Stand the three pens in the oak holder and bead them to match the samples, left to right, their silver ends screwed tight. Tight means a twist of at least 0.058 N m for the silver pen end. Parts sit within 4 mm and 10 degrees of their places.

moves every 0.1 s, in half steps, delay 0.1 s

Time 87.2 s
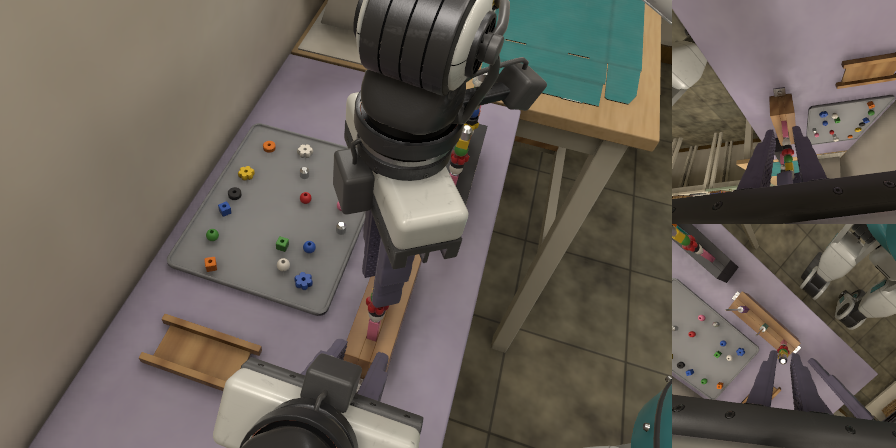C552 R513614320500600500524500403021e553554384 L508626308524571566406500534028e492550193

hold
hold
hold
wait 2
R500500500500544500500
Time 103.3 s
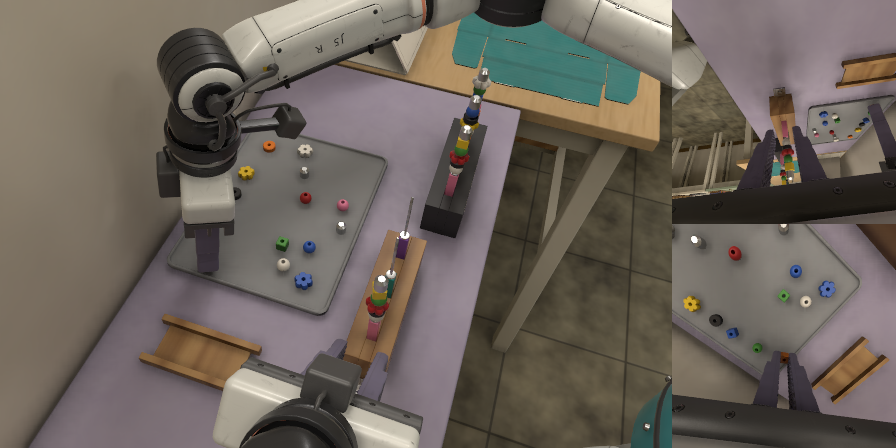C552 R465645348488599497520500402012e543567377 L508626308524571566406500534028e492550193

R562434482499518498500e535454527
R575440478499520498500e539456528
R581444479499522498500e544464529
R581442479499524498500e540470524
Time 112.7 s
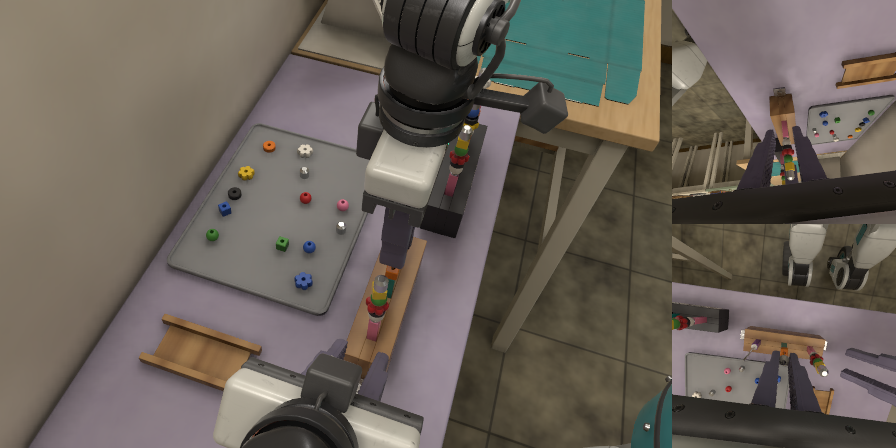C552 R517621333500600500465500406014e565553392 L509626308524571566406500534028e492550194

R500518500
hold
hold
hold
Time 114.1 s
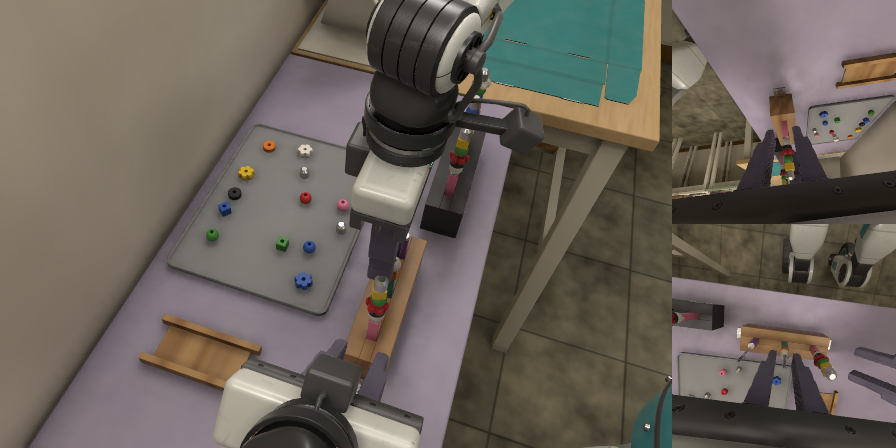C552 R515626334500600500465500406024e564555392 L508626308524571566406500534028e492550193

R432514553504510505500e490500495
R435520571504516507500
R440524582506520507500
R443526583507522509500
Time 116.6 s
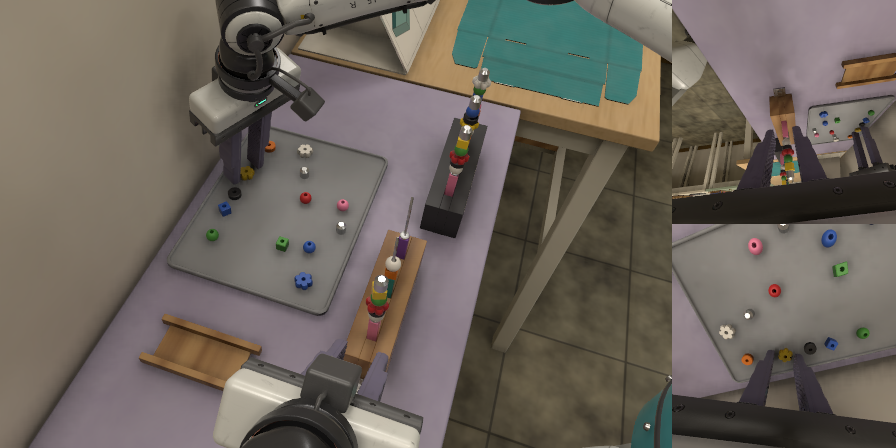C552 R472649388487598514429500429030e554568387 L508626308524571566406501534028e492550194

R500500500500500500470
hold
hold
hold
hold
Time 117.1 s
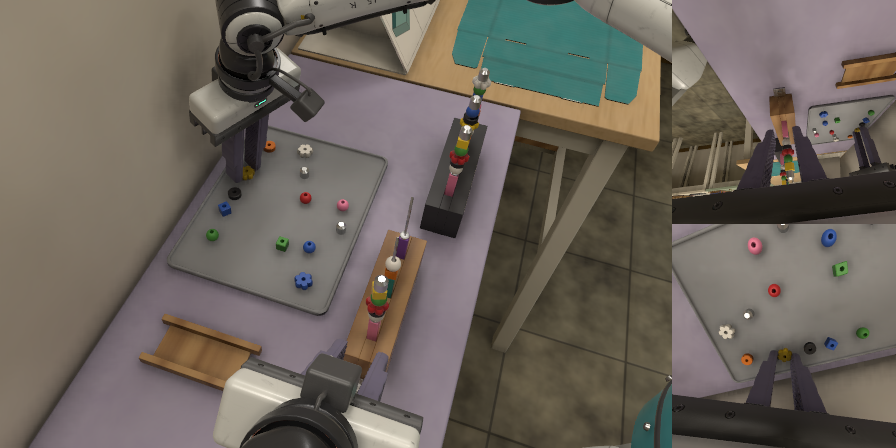C552 R472649388487598514429500429020e554568387 L508626308524571566406500534028e492550194

hold
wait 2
R502486499e500486500
R503468495
R517448479498494501500
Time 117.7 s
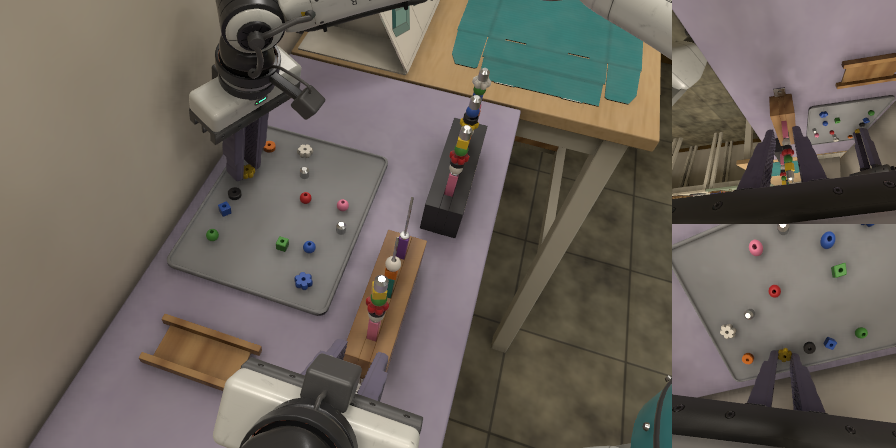C552 R472647388486598514430500429020e554567387 L508626308524571566406501534028e492550194

R534440459498490501500
R547442445500486500500
R554448435499482498500
R557452431499482496500
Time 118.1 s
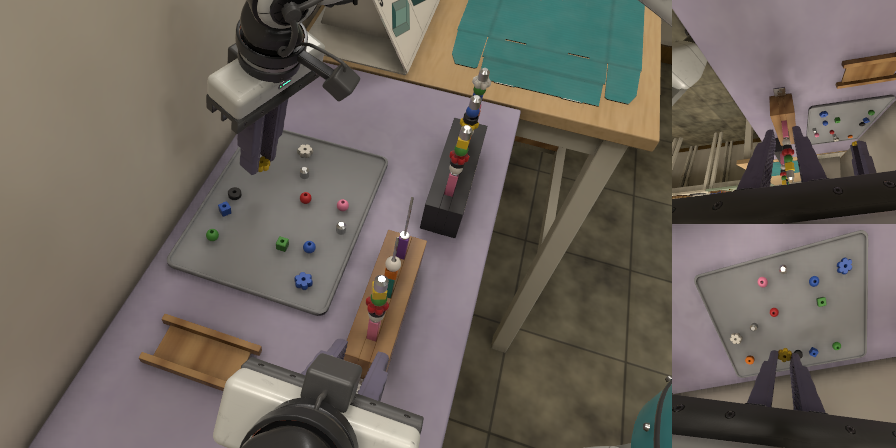C552 R480635378484598512436500423020e561561391 L509626308524571566406501534028e492550193

R559452429499480496500
R559452429499480498500
R559450429499480498500
R559450429499480498500e520476505
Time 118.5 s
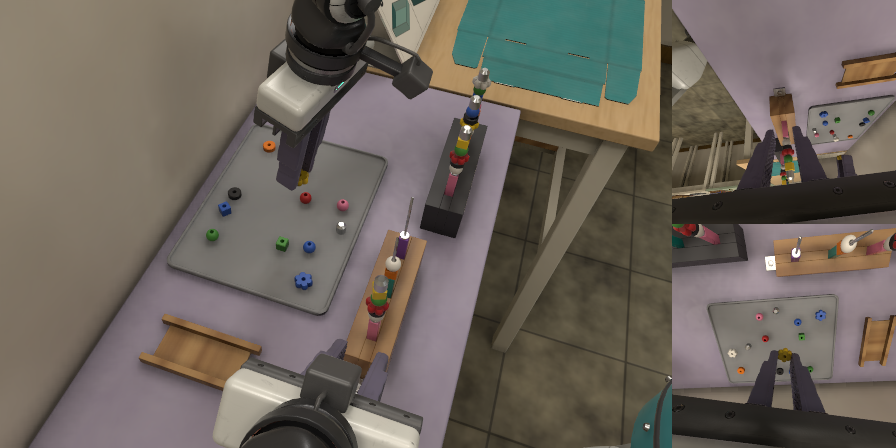C552 R492624362483598510448500414020e568557394 L508626308524571566406501534028e492551193

R559452429498480499500e515474500
R559452429498480499500e512474499
R557452431499480498500
R555452432499482498500
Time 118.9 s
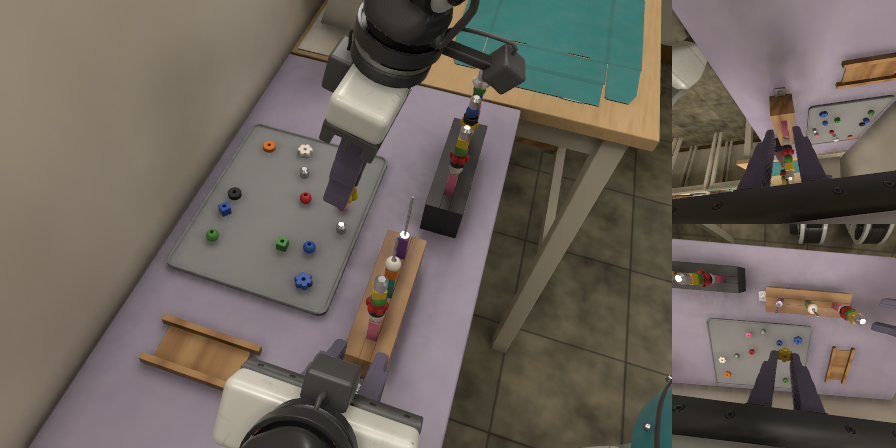C552 R504614349482598508460500408020e572551394 L508626308524571566406501534028e492550193

R552456435499486498500
R540468451499490498500
R525480470499494498500
R510490485
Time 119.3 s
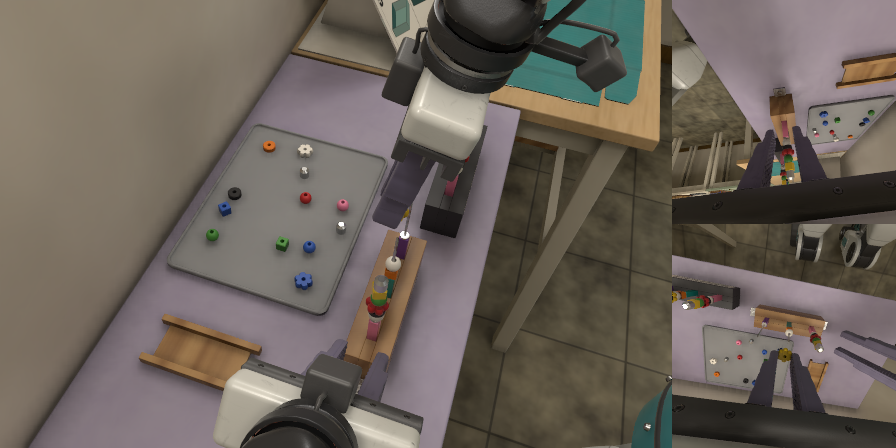C552 R515605335481598506471500404020e571546392 L509626308524571566406501534028e492550194

hold
hold
hold
R500518500
R498534501
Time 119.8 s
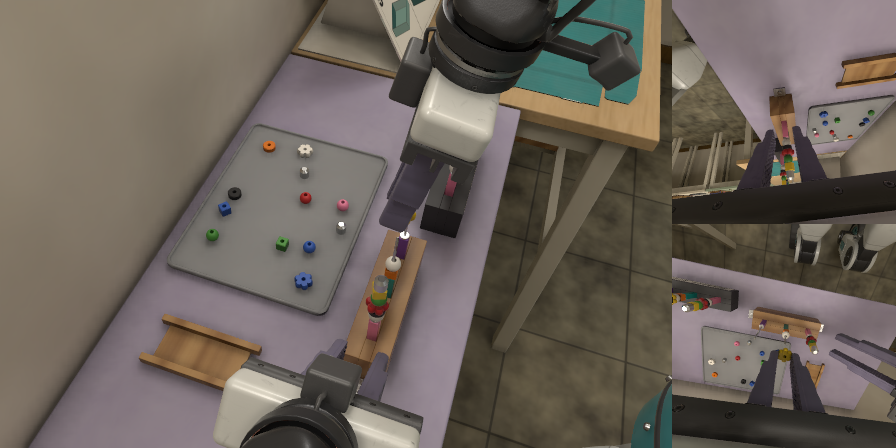C552 R516604334482598506471500404020e571545392 L508626308524571566406500534028e492550194

R498538501
R498536501
R502540499e501510504
R502542499
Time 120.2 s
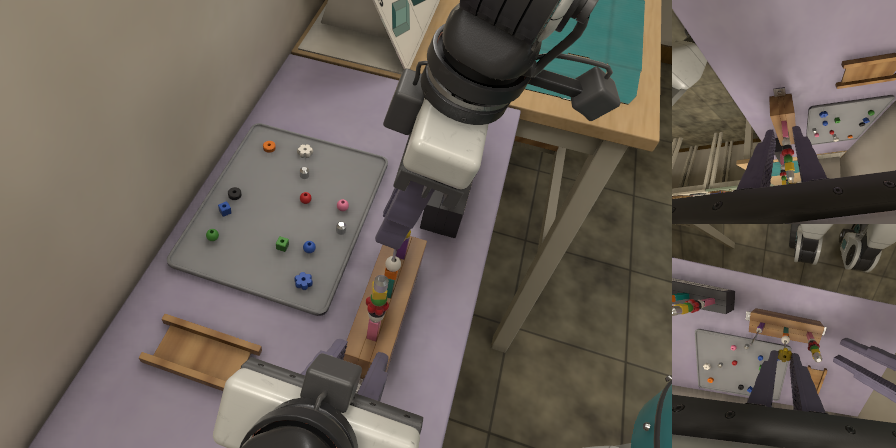C552 R516612334482598506471500404020e570549393 L508626308524571566406500534028e492550194

R500540500
R499538498
R499522498
R502506499
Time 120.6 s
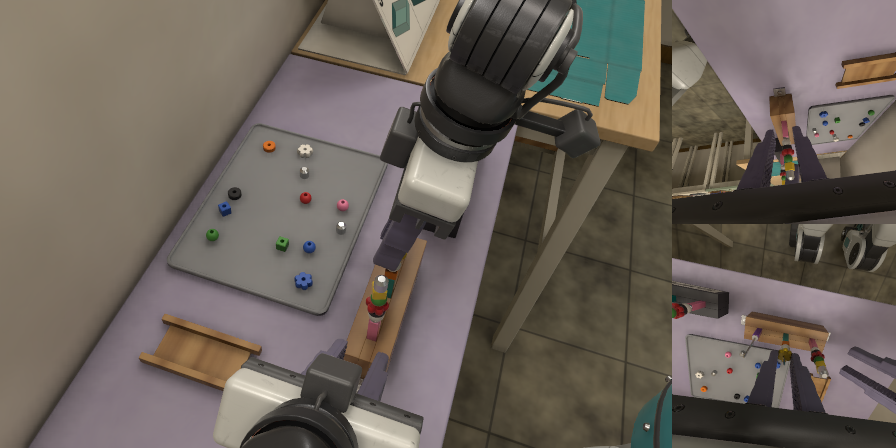C552 R516621334482598506471500404020e569552393 L508626308524571566406500534028e492550194

hold
hold
R498500501
R498500501500500500514
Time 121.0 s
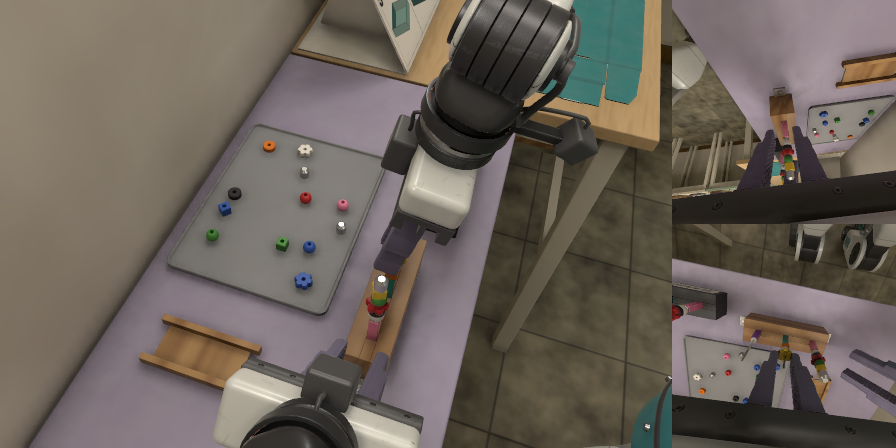C552 R516622334482598506471500404020e569552393 L508626308524571566406500534028e492550193

R500500500500500500511
hold
hold
hold
hold
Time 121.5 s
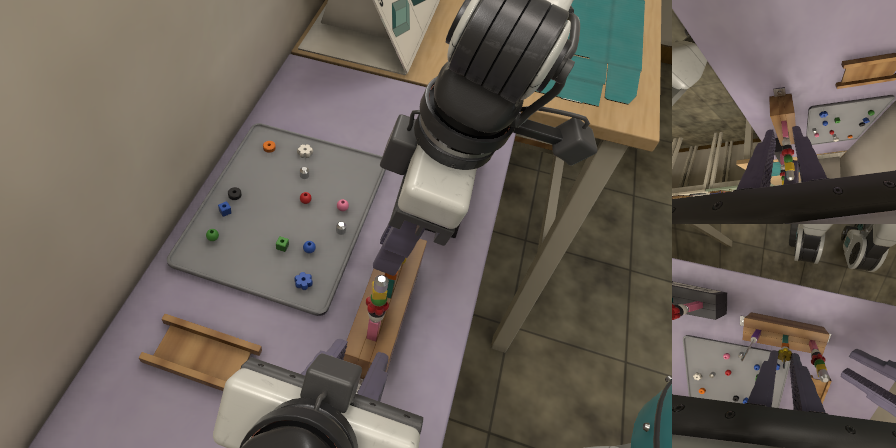C552 R516622334482598506471500404020e569552393 L508626308524571566406500534028e492550193

hold
hold
R496500501
R483500505
R464502512500502500497
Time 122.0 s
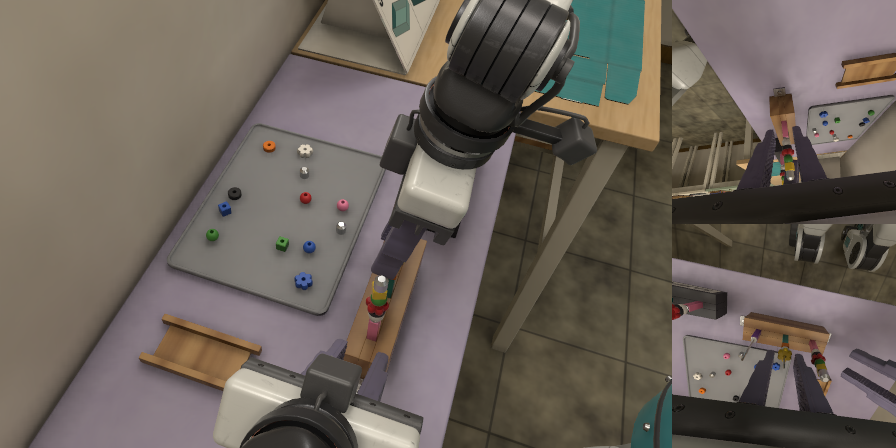C552 R516622334482598506471500404031e569552393 L508626308524571566406500534028e492550193

R439510532500510500500
R421518552501520502507
R421528566502530501500e481508493
R427534573503536503500e481510493
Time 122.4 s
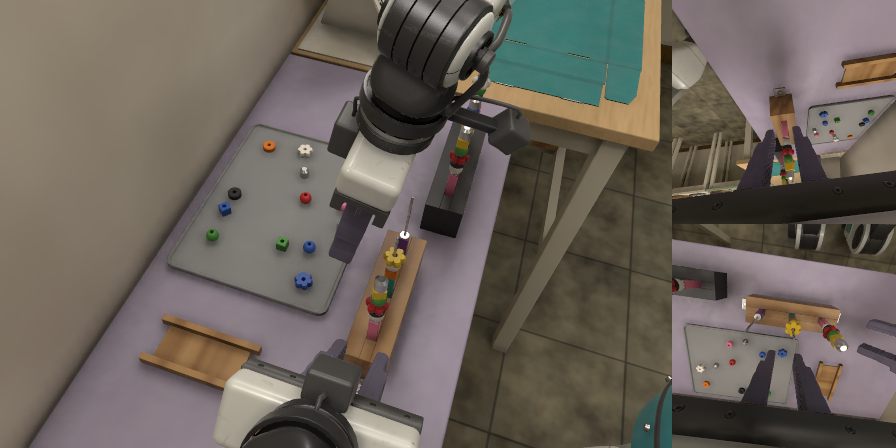C552 R503624341483598507464500407028e565554392 L508626308524571566406500534028e492550193

R432534574504540505500e481514493
R436536575504540505500e479516492
R436536575504540505500e473516487
R436534575504538505500
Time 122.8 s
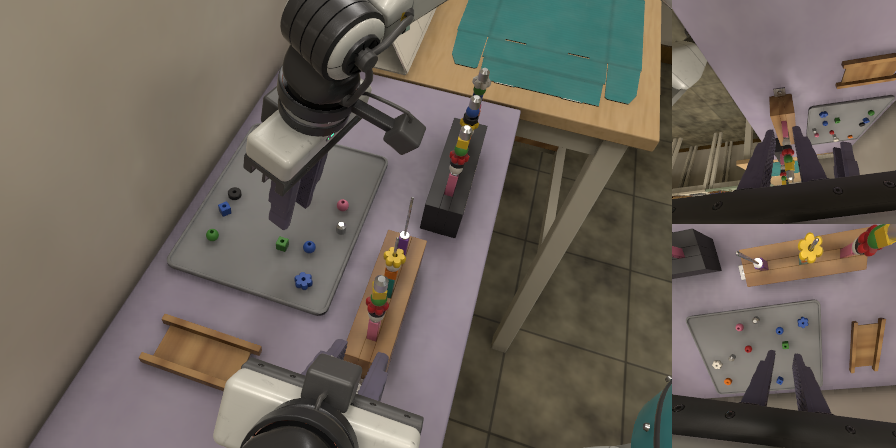C552 R488631357484598514439501421028e560557390 L508626308524571566406500534028e492550194

R432534576504538505500
R434536573504534507500
R450528558504524505500
R467518539503514503500
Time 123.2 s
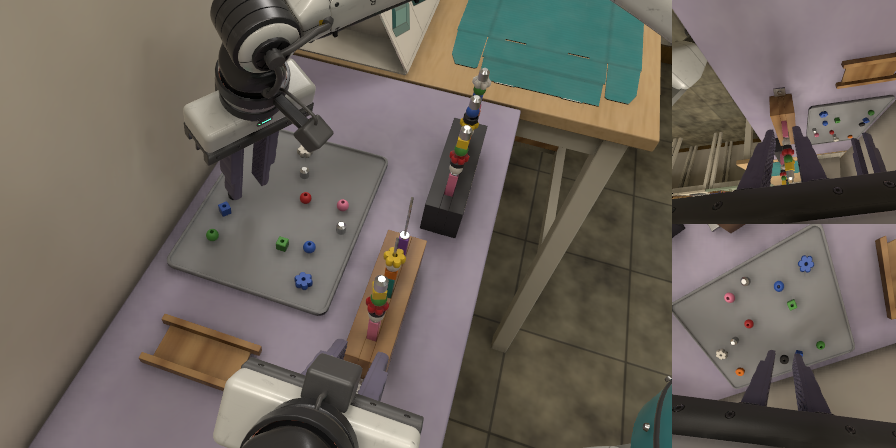C552 R474639373486597520419501441028e553561385 L508626308524571566406500534028e492550194

R482508518
hold
R500500500501500502500
R500498500
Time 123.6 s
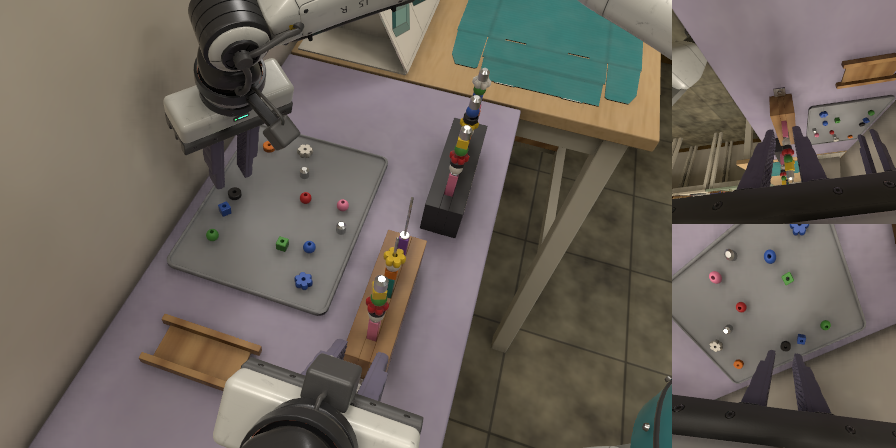C552 R469642378487597522416501446028e550563383 L508626308524571566406500534028e492550194

hold
hold
R498516501
R496532501
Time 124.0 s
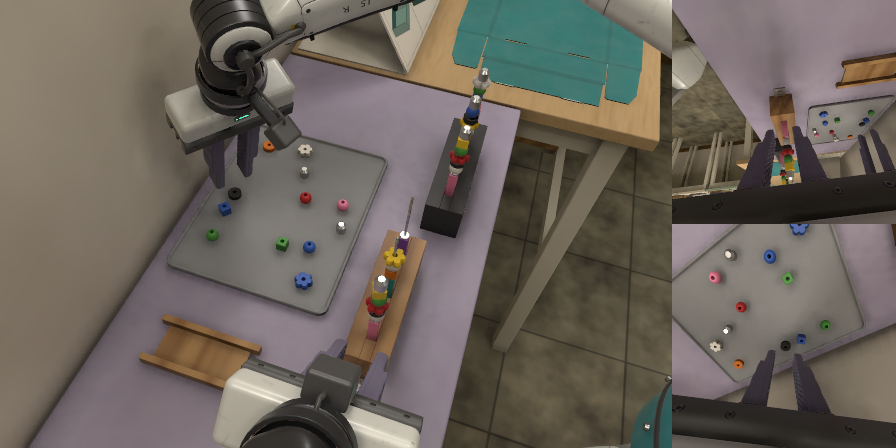C552 R469641379486597522416500446028e550563383 L508626308524571566406500534028e492550193

R498536501
R500530500
R500518500
hold
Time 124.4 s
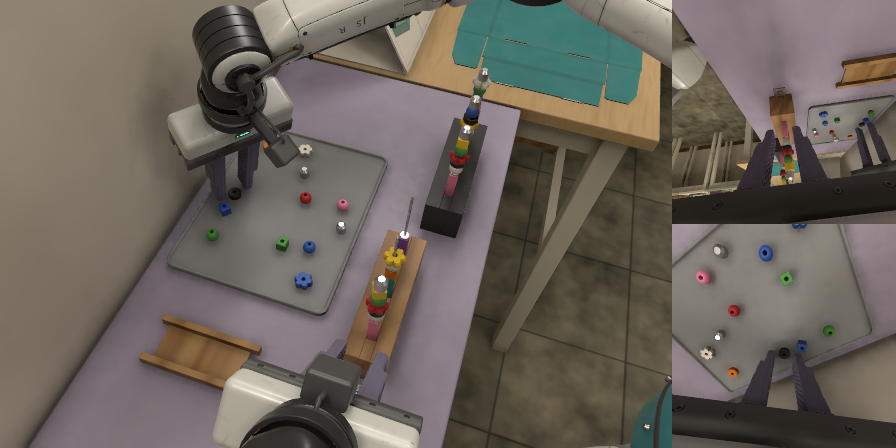C552 R469648379486597522416500446028e549566383 L508626308524571566406500534028e492550193

hold
R501500502500500500472
hold
R500500500
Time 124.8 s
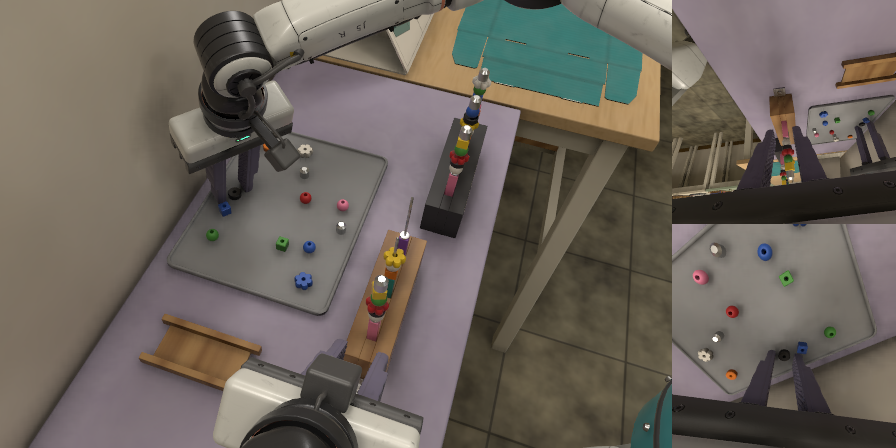C552 R469649379486597522416500446028e549567383 L508626308524571566406500534028e492550193

hold
hold
hold
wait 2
R500482500
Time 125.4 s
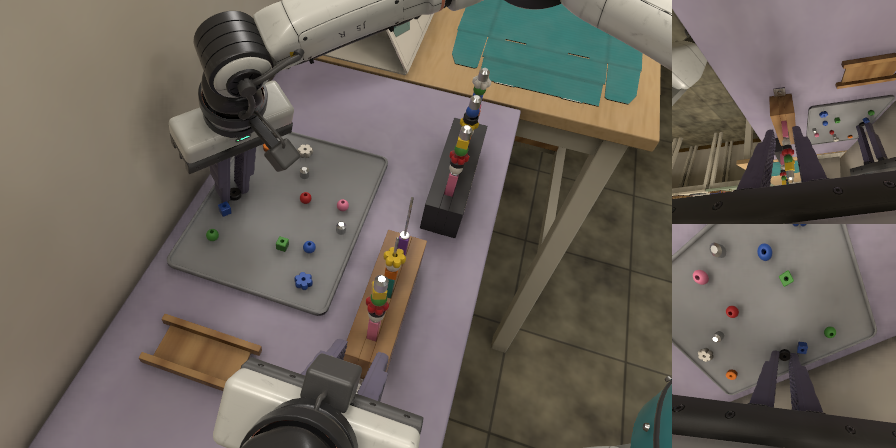C552 R469649379486597522416500446016e549567383 L508626308524571566406500534028e492550193

R505462496500498500500
R524444476500490500500
R546436456498482499500
R559436446498478499500
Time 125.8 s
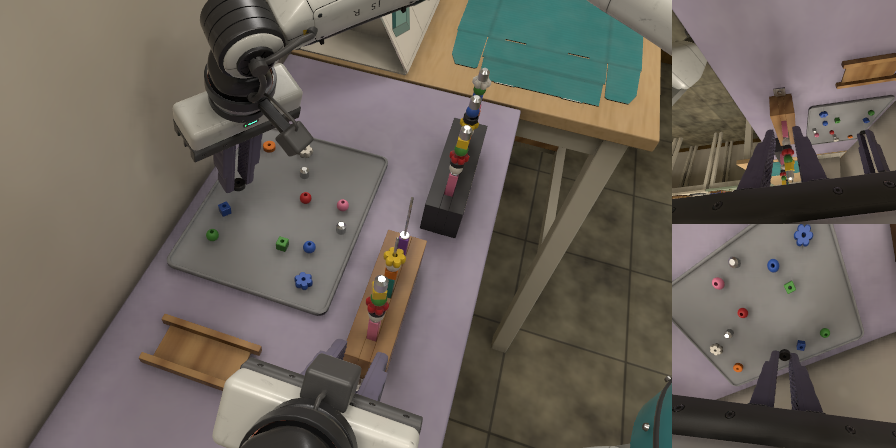C552 R471642376485597522417500444016e552563385 L508626308524571566406501534028e492550193

R567442437499474498500e545466525
R570444434499470496500e541466519
R572446433499470496500
R572446433499470498500
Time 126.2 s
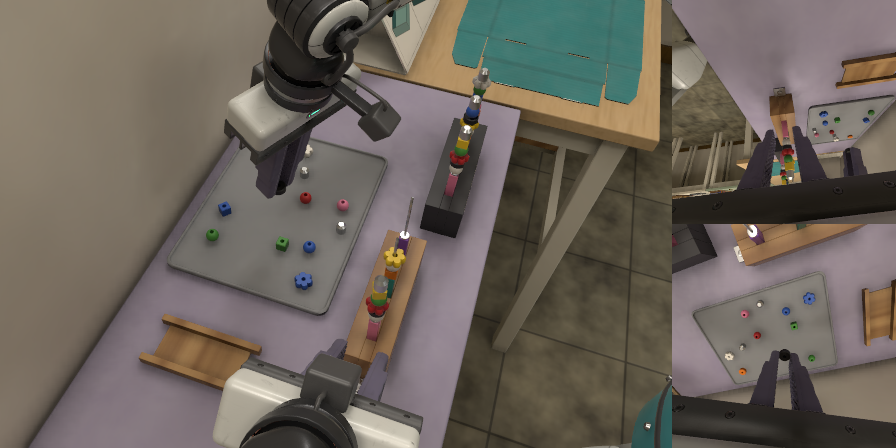C552 R487627362481597517432500426016e562556390 L508626308524571566406501534028e492550193

R570446432499468498500
R570446432499470498500
R570446434499472498500
R569446434499472498500e518470499
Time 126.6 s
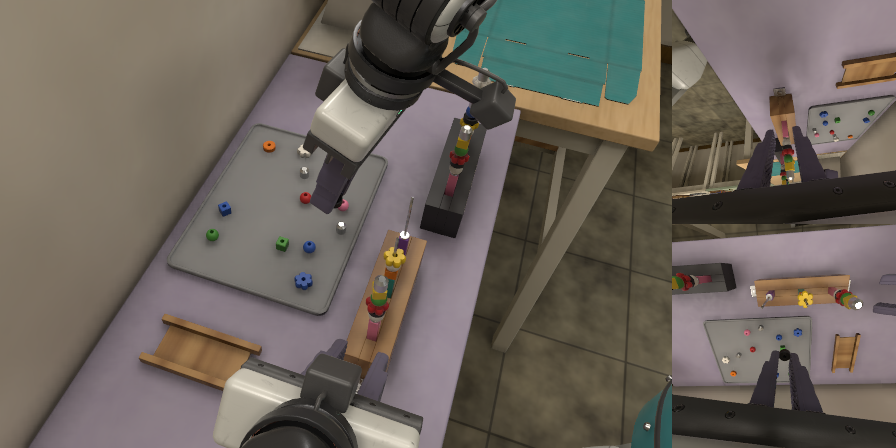C552 R502615347477596513451500413016e569551393 L508626308524571566406501534028e492550194

R565448438499476498500e513466494
R551460452499484498500
R533476470499490498500
R515490485
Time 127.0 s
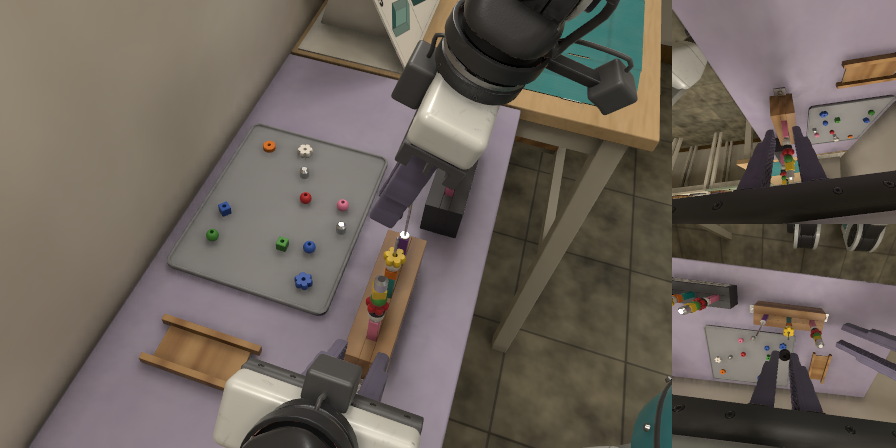C552 R515605335475596509465500406016e572545392 L509626308524571566406500534028e492551193

R505498494
hold
hold
R498514501
R498528501
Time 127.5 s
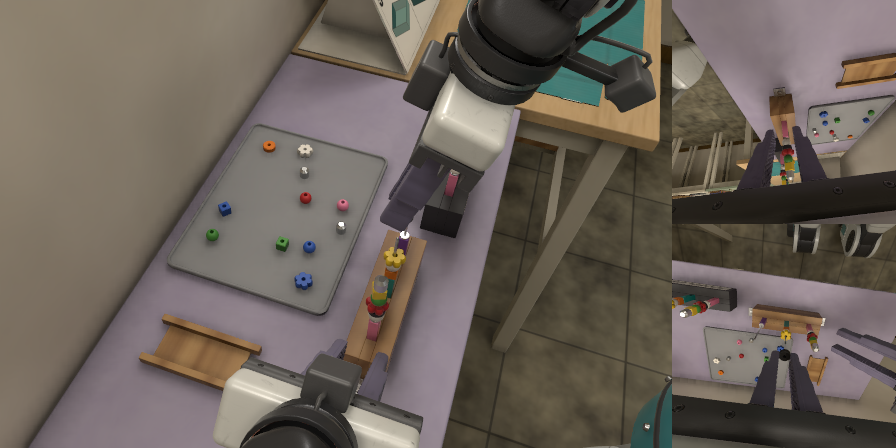C552 R516604334476597509466500406016e572544392 L508626308524571566406500534028e492550193

R500536500
R500536500
R500534500
R500534500
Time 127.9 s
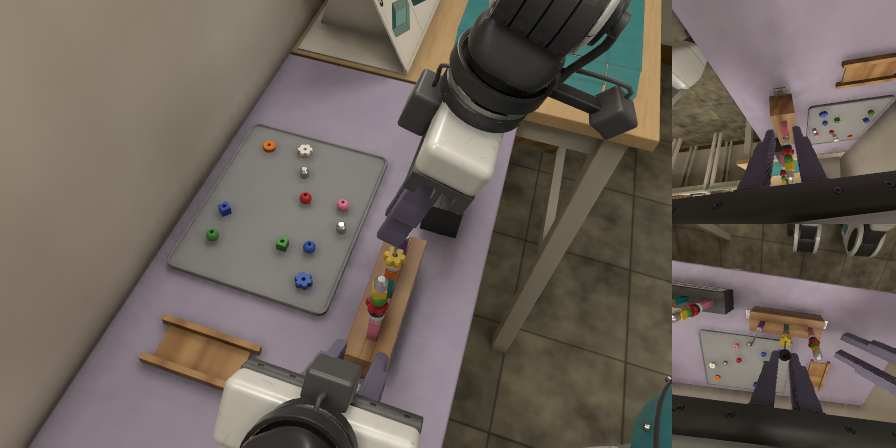C552 R516611334476597509466500406016e571547393 L508626308524571566406500534028e492550193

R500534500
R499530498
R500518500
hold
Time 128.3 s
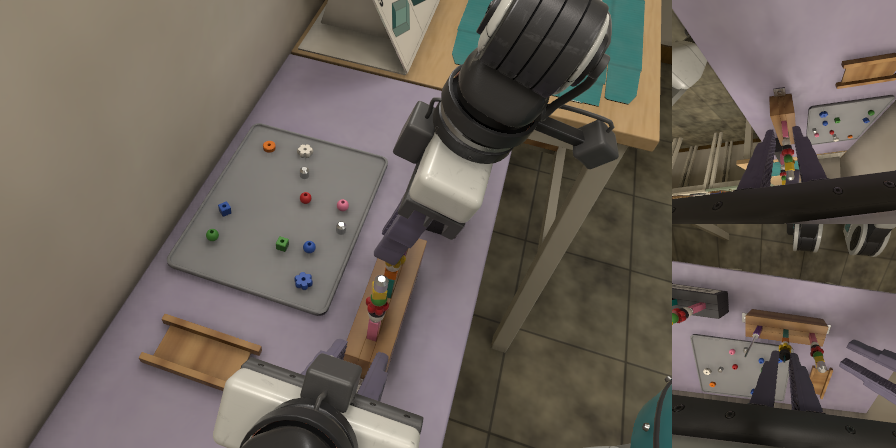C552 R516618334476597509466500406016e570551393 L508626308524571566406500534028e492550193

hold
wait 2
R500500500500500500514
R500500500500500500511
hold
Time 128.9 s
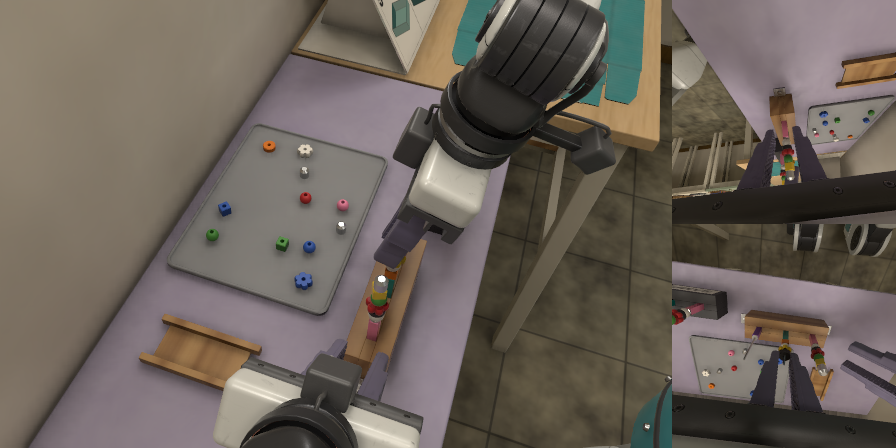C552 R516619334476597509466500406016e570551393 L508626308524571566406500534028e492550193

hold
hold
hold
R492500502
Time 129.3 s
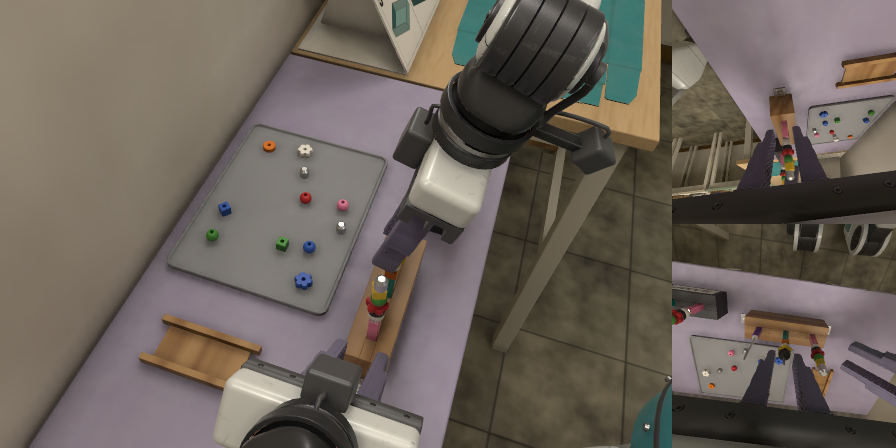C552 R516619334476597509466500406027e570551393 L508626308524571566406500534028e492550193

R477500509
R460508520499500498497e493500498
R443524533498500492507
R442542546494500487500
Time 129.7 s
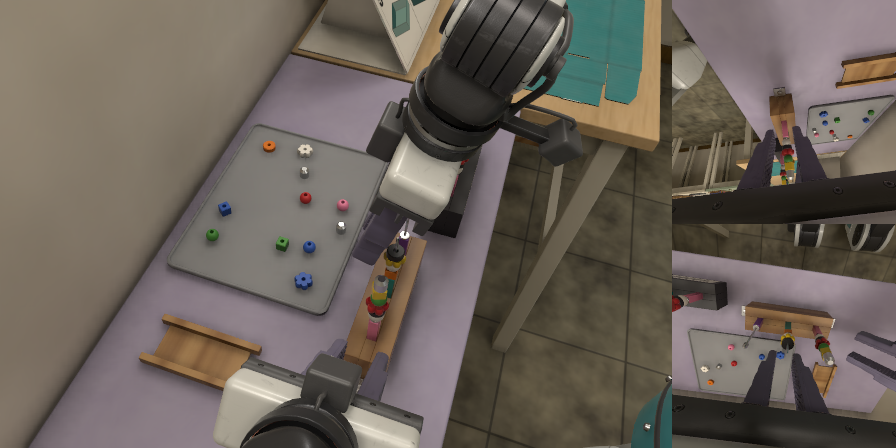C552 R509620337477597508466500406024e569551393 L508626308524571566406500534028e492550193

R453562555492500479500
R463572559491500477500
R466574556492500479500
R472560548496500485500
